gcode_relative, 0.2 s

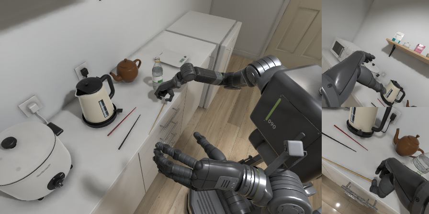R 343 -460 36, 12 17 -98, 81 -59 0, 8, tips 18 30 106, 18 64 108, 6 43 74, -10 40 66, -21 39 60. L 442 24 412, 37 -91 -18, -89 -29 -36, 96, tips 15 12 123, 21 -106 124, 4 -106 125, -13 -107 122, -28 -104 102. Camera 541 217 766, -17 -65 -74, -97 25 1

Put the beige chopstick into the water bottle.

T1 G91 G1 X0.0 Y0.1 Z-11.4 A0.0 B0.0 C0.0 S8.6
